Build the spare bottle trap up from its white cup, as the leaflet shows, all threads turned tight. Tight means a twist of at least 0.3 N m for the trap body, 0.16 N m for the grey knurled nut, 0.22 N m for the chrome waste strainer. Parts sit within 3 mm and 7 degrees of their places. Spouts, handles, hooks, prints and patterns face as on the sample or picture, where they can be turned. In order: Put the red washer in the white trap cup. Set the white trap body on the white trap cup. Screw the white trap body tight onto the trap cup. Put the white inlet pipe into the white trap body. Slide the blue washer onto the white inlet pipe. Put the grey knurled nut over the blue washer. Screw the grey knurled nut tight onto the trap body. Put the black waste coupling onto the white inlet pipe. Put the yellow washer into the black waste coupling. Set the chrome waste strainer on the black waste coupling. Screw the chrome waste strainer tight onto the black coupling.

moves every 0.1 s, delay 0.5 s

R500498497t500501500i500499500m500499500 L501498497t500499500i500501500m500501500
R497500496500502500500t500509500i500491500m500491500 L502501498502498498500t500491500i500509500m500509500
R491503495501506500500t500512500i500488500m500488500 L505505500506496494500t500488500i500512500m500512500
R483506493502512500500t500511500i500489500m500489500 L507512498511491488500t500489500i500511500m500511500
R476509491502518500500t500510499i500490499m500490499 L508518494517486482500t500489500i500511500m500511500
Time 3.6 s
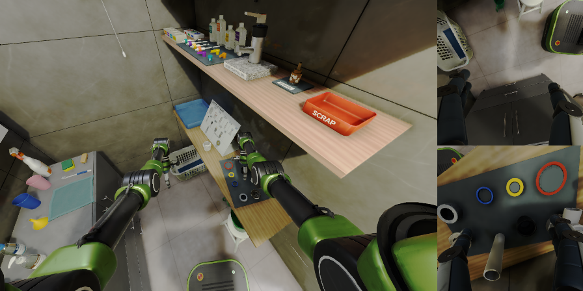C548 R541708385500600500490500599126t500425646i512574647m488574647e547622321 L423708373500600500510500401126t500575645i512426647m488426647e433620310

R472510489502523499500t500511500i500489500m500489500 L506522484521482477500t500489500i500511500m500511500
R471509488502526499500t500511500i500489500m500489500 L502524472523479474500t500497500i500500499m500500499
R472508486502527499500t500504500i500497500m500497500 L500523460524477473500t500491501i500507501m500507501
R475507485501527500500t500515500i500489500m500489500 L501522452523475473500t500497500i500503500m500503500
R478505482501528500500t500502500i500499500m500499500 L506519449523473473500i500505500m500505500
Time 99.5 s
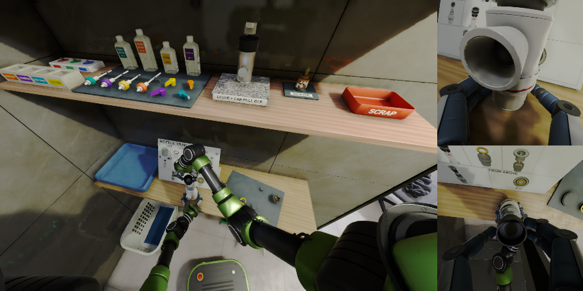C548 R458680352503600500600497497047t500468644i512532646m488533646e525648285 L459728351494523597600500507058t500537645i512463646m488462646e445661228

R548487492 L503464461509500501500
R560514490 L502453475510500501500
R564531491 L502446489510500501500
R563540491 L501442499510500500500
R562544491500499500500 L501441503509500500500
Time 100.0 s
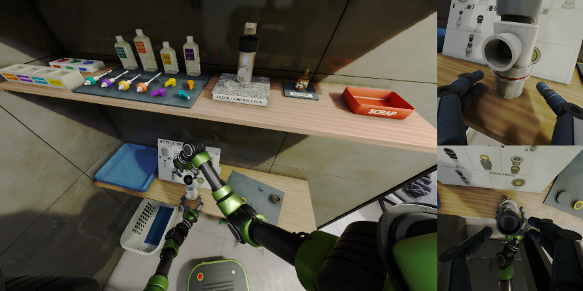C548 R461668352503600501600497496059t500461645i512538647m488538646e525646287 L460725340494517598600500507089t500554645i512448646m488448646e444660216

R561545491 L500442504509500501500
R561545490 L500443503509500501500
R561545490 L500451503508500501500
R561545490 L500461502507500500500
R561546491 L500475501
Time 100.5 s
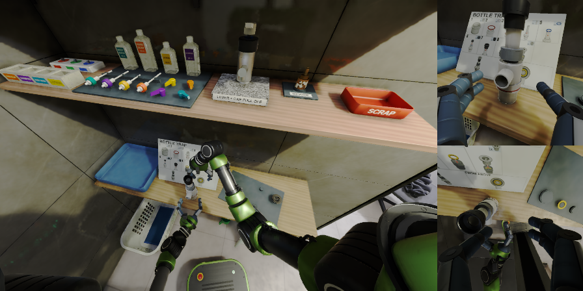C548 R485677349502600500600498497059t500461645i512538647m488538646e538655277 L460704333494504600600500507090t500554645i512447646m488447646e443656203

R561546491
R561546491499500500500
R560545490
R558545490
R553544491
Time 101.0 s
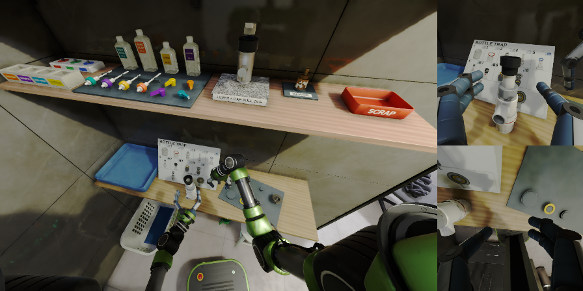C548 R507693346502600501600498497059t500461645i512538647m488538646e549660264 L460686335494495600600500506090t500554645i512447646m488447646e443655199

R539540493
R524534495
R512523497
hold
hold
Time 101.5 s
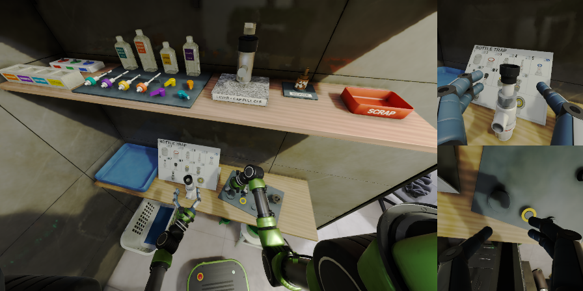C548 R531712343502600499600498497059t500461645i512538647m488538646e554661256 L460684335494493600600500506090t500554645i512447646m488447646e443654199

hold
hold
hold
hold
hold
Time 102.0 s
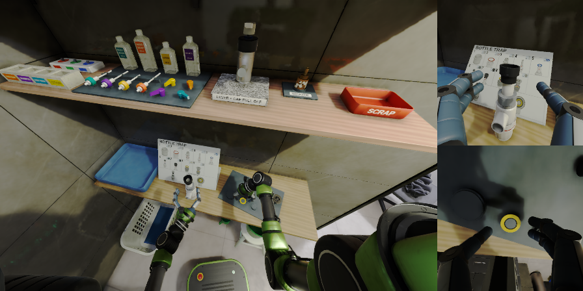C548 R539723341502600499600498497059t500461645i512538647m488538646e554661255 L460684335494493600600500506090t500554645i512447646m488447646e443654199

hold
R499505499500499500500t500501500i500499499m500499500
R498510500t500505500i500496499m500497500
R498515500501499500500t500501500i500499500m500499500
R499515500t500504500i500497500m500497500
R500512499t500501500
Rt500503500
Rt500500501
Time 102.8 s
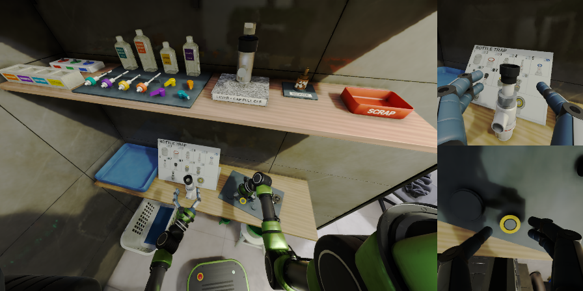C548 R539724341502600499600498498057t500462645i512537646m488537646e554661255 L460684335494493600600500506090t500554645i512447646m488447646e443655199

Rt500499500
Rt500499500
hold
Rt500504500i500496500m500496500
Rt500512500i500488500m500488500
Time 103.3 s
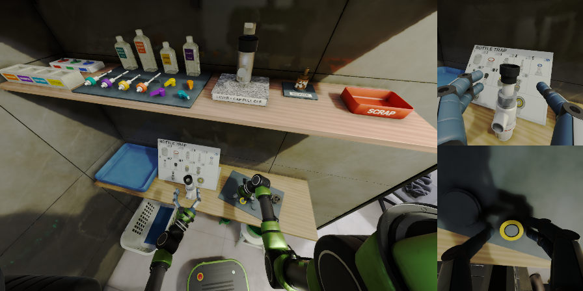C548 R539728342502600500600498498052t500465646i512535646m488534646e554661256 L460684335494493600600500506090t500554645i512447646m488447646e443655199

Rt500508500i500492500m500492500
Rt500504499i500497500m500497500
Rt500503500i500498500m500498500
Rt500502500i500499500m500499500
Rt500506499i500496499m500496499
Rt500506498i500496499m500495499
R500498499i500496499
R500490499t500505499i500496500m500494499
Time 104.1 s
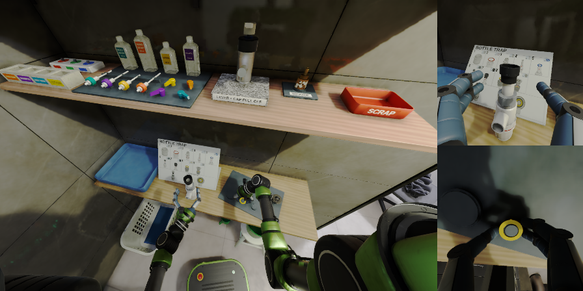C548 R539728342502600500600498498037t500473645i512527646m488527646e554661256 L460684335494493600600500506090t500554645i512447646m488447646e443655199

R499479499
R494464499i500496499
R487452501
R473446502
R460446504
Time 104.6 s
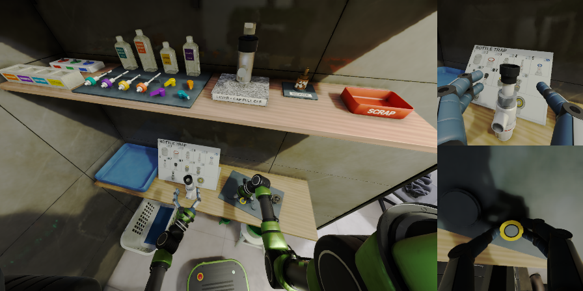C548 R539728342502600500600498498033t500476645i512525646m488526646e554661256 L460684335494493600600500506090t500554645i512447646m488447646e443655199

R449451505500499500500
R442455506
R438458507
R437459507
R437460507
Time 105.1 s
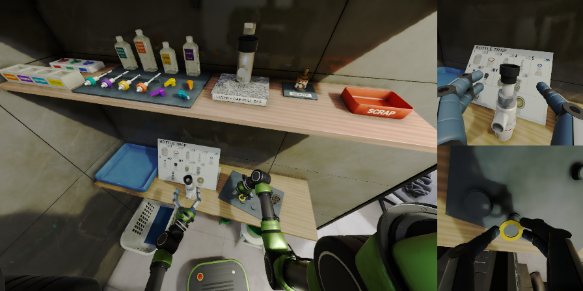C548 R534713342502600501600498498033t500475645i512524646m488526646e553661256 L460684335494493600600500506090t500554645i512447646m488447646e443655199

R437460507
R437460506
R436460506
R437460506500499500500
R437460507
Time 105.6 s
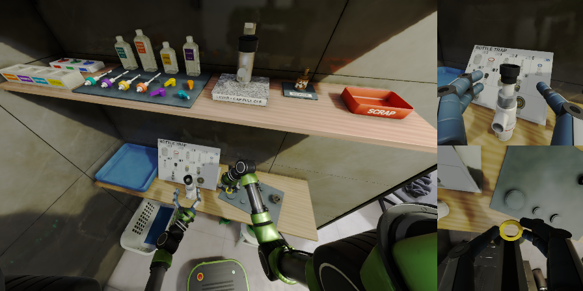C548 R508694346503600500600497499033t500475645i512524646m488526646e548659265 L460684335494493600600500506090t500554645i512447646m488447646e443655199

R437459507
R438461507
R439472506
R444485505
R460503503
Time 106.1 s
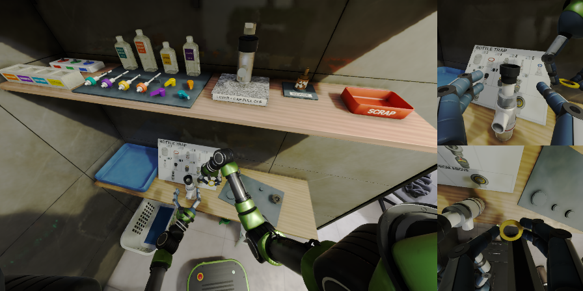C548 R486680349503600500600497500033t500475645i512524646m488526646e537654278 L460684335494493600600500506090t500554645i512447646m488447646e443654199

R477514502
R491515500
hold
hold
hold
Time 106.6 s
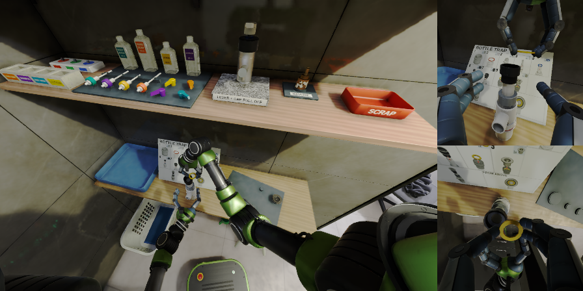C548 R462669352503600500600497500033t500475645i512524646m488526646e524646288 L460684335494493600600500506090t500554645i512447646m488447646e444654198

hold
hold
hold
hold
hold
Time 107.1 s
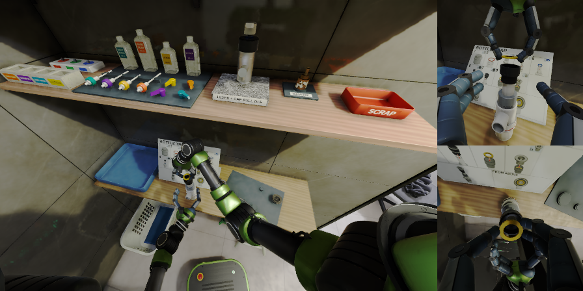C548 R458673352503600500600497500033t500475645i512524646m488526646e523646287 L460684335494493600600500506090t500554645i512447646m488447646e443654198

hold
hold
R502499499
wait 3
R503502500
R504504500
R504507500
R503508500
hold
R501503499
hold
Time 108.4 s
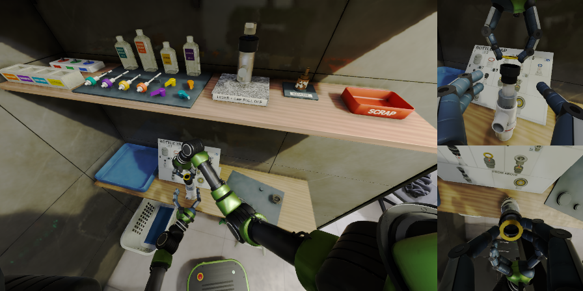C548 R458673352503600500600497500033t500475645i512524646m488526646e523646287 L460684335494493600600500506090t500554645i512447646m488447646e444654198

hold
hold
Rt500504499i500498500m500496499 Lt500495500i500505500m500505500
R501500499500501500500t500501500i500499500m500499500 Lt500488500i500512500m500512500
R501500499500502500500t500499500i500501500m500501500 Lt500491501i500507501m500507501
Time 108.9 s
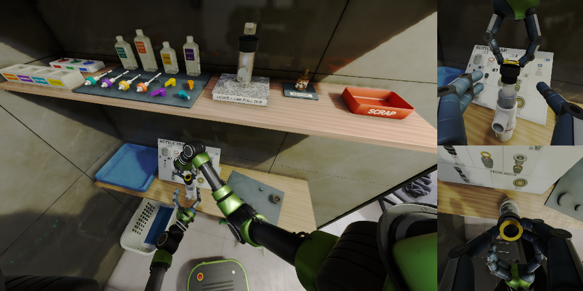C548 R459675352503600500600497500033t500475645i512524646m488526646e524647287 L460684335494493600600500506090t500554645i512447646m488447646e444654199

Rt500498500i500502500m500502500 Lt500497500i500502500m500503500
R501500499500502500500t500496500i500503500m500503500 Lt500496500i500503500m500503500
R501498499500502500500t500495500i500504500m500504500 Lt500484498i500512499m500512499
R501489499500502500500t500485500i500512500m500512500 Lt500497500i500503500m500503500
R504480499t500478500i500517500m500515500 Lt500493500i500506500m500507500
R520477498500502500500t500484500m500513500 Lt500506500i500497500m500497500
R538482496500503500500t500493500 Lt500504500
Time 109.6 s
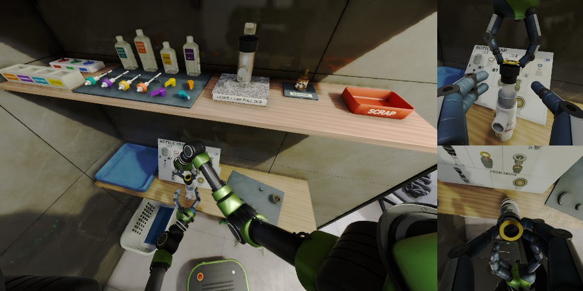C548 R459675352503600500600497499036t500474645i512526646m488528647e524647286 L460684335494493600600500506073t500545646i512455647m488455647e443654199

R556495495500504500500 L501499499t500505500
R567508494500504500500 L501499500
R572517494500504500500 L501499502
R573521493499504500500 L501499504
R573522494500505500500 L500499508
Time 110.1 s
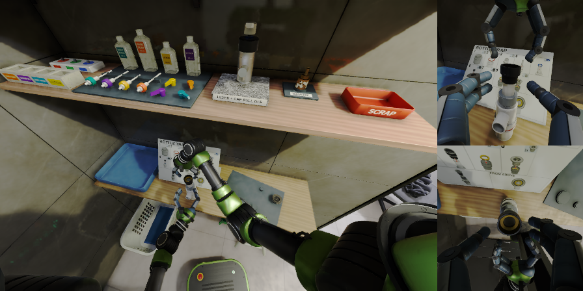C548 R462670352503600500600497496071t500454645i512542647m488542647e526647286 L460684335494493600600499506060t500538645i512461647m488462646e444654198

R573523494500505499500 L499499512
R573523494500505499500 L499498516
R573523493500504499500 L499498519
R573523493500504500500 L499497521
R573523493500504500500 L499498522
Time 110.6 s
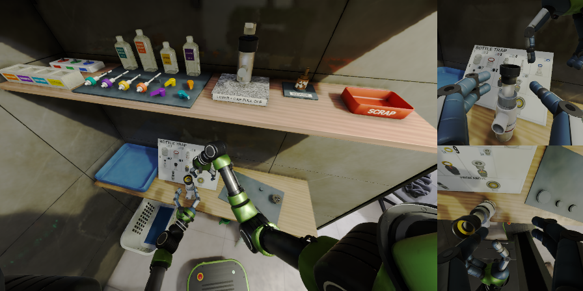C548 R487674350502600500600498490073t500454645i512544646m488544647e540655277 L460684336494493600600500506065t500542645i512459646m488460646e443655200

R572522493500504500500 L499498520
R572522494500504499500 L499498517
R572522493499505499500 L499498513
R573523494499505499500 L499498510
R573523493500505499500
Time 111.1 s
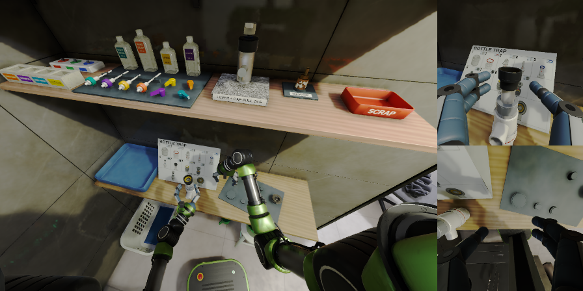C548 R516684348502600500599498484073t500454645i512544646m488544647e551659266 L459684343494493600600500506065t500542645i512459646m488460646e444657206

R572523493500504499500
R572523493500504499500
R572522494500504500500
R573522494500504500500
R571524494500504499500
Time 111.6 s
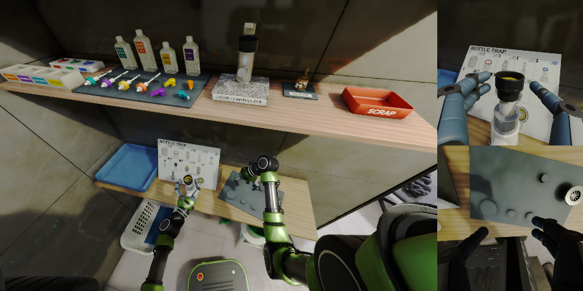C548 R545693346502600499598498478073t500454645i512544646m488544647e556661260 L459683349494493600600500506065t500542645i512459646m488460646e444659211

R564531494500504499500
R554537495500504499500
R538538496500504499500
R522534497
R509522498
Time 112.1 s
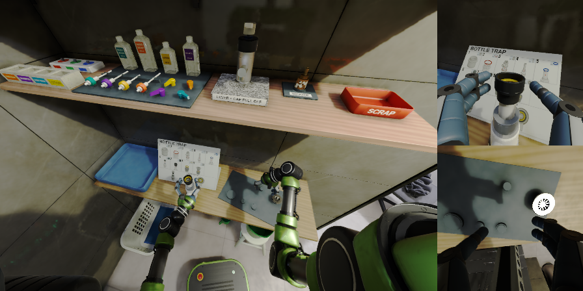C548 R574702344501600499596499472073t500454645i512544646m488544647e560660261 L459683350494493600600500506065t500542645i512459646m488460646e444659212

hold
hold
L499500499
R499500499
hold
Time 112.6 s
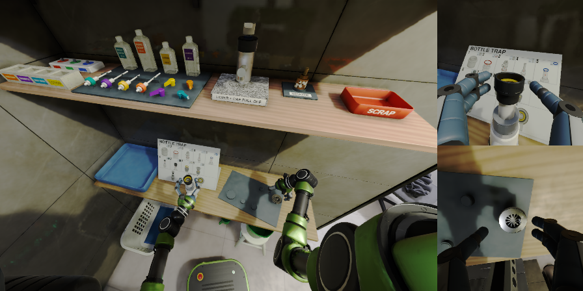C548 R591716343501600499595498468073t500454645i512544646m488544647e564659263 L459683350494493600600500506065t500542645i512459646m488460646e444659211

hold
hold
hold
hold
hold
R499499499 L499499498
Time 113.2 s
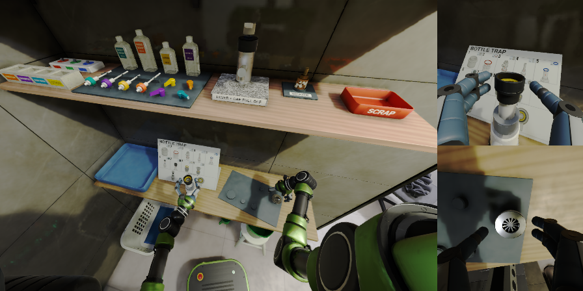C548 R592718343502600499595498468073t500454645i512544646m488544647e564659263 L459683350494493600600500506065t500542645i512459646m488460646e444659212

hold
hold
R499499499
hold
hold
R499505498
R499510498501501500500
R499515498
R499515498
R499511498
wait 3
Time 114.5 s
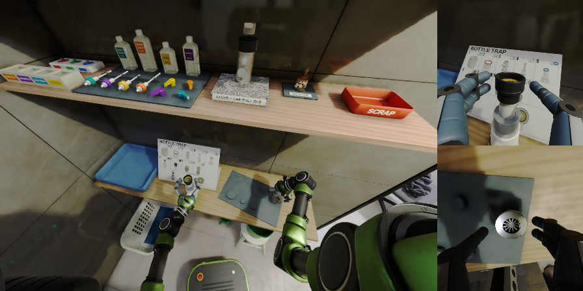C548 R591720343502600499594498467073t500454645i512544646m488544647e564660262 L459683350494493600600500506065t500542645i512459646m488460646e444659211

R500500499
hold
Rt500505500i500496500m500496500
Rt500512500i500488500m500488500
Rt500502500i500499500m500499500
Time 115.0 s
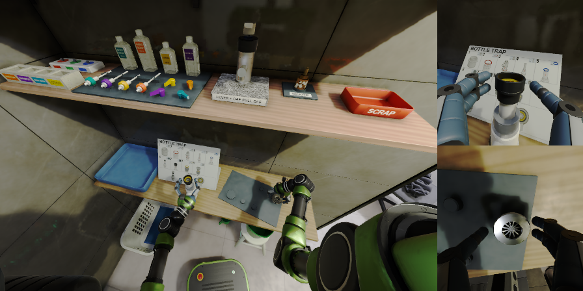C548 R591724342502600500594498467073t500454645i512544646m488544647e564660262 L459683350494493600600500506065t500542645i512459646m488460646e444659211

Rt500505500i500496500m500496500
Rt500506499i500496499m500495499
Rt500509499i500492499m500492499
Rt500508499m500493499
Rt500507499i500493500m500493499
R499497499
R499490499t500507499
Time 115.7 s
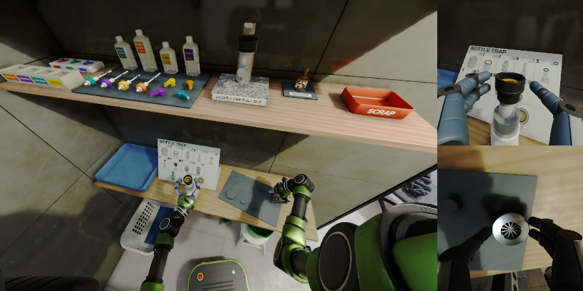C548 R591724342502600500594498467061t500461645i512539646m488539647e564660262 L459683350494493600600500506065t500542645i512459646m488460646e444659211

R498480499
R492466499500497500500
R483456500500494500500
R466455501500491500500
R450459502500489500500
R438465503500488500500
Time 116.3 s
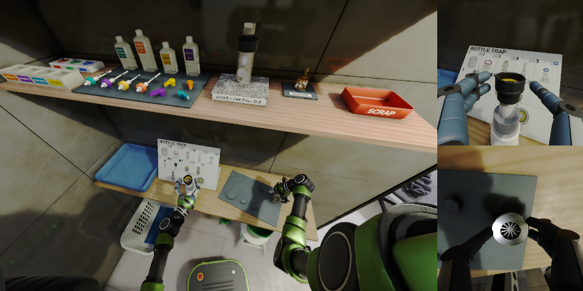C548 R591722342502600500594498467054t500464645i512535647m488536646e563660262 L459683350494493600600500506065t500542645i512459646m488460646e444659211

R433468504500487500500
R431470504500488500500
R431471503500488501500
R431471503500488501500
R431471503500488501500
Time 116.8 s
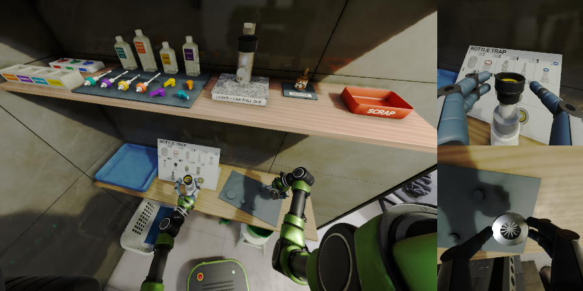C548 R580707343502600500597498476054t500464645i512535647m488536646e560660260 L459683350494493600600500506065t500542645i512459646m488460646e444659211

R431471504500488501500
R431471504500488501500
R431471504500487501500
R431471503500487501500
R431471504500488501500
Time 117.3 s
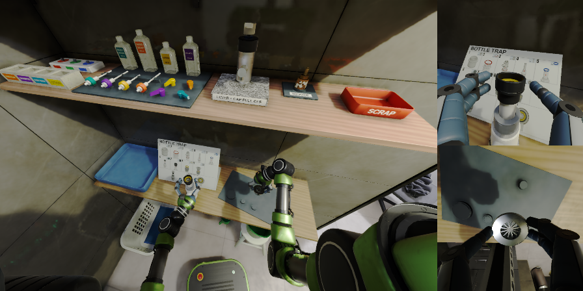C548 R553695345503600500600497493054t500464645i512535647m488536646e556660261 L459683350494493600600500506065t500542645i512459646m488460646e444659211

R431471503500488500500
R431471503500488500500
R431471503500488500500
R431470504500488501500
R431470504500488501500
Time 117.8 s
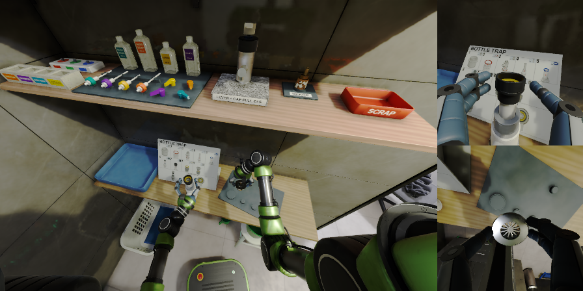C548 R526684347502600501599497510054t500464645i512535647m488536646e551658270 L459683350494493600600500506065t500542645i512459646m488460646e444659211

R432470504500488501500
R432471503500488501500
R432471503500487501500
R432473503500487501500
R435483503500488500500
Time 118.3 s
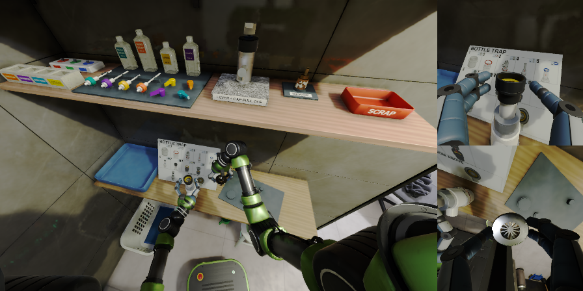C548 R499673349503600501596497526054t500464645i512535647m488536646e540653282 L459683350494493600600500506065t500542645i512459646m488460646e444659211

R442496503500489500500
R459510501500491501500
R477519500500493501500
R491517499
R499510499
